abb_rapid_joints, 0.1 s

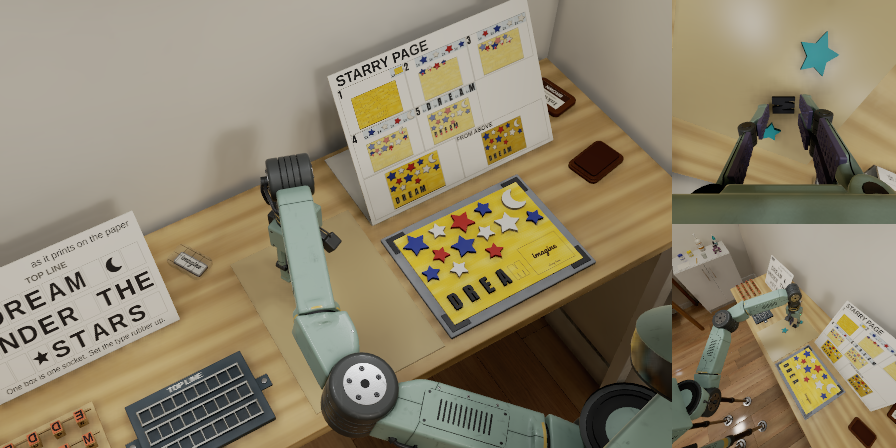R joints -44 102 86 73 80 98 135, 829 75 891, 0 2 -100, -27 96 2, 38. Torso joints 587. Base. Camera 112 531 2147, 48 -36 -80, -65 -76 -5
MoveAbsJ [-44.1,102.3,86.0,73.0,80.1,97.8,134.7], vmax, fine, tool0;
g_MoveTo 38.1;
Set_torso [587.1];
Set_base [0.0,0.0,0.0];

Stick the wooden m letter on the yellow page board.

MoveAbsJ [-44.3,101.7,86.4,73.4,80.5,97.2,134.6], vmax, fine, tool0;
g_MoveTo 41.1;
Set_base [0.1,0.1,0.0];
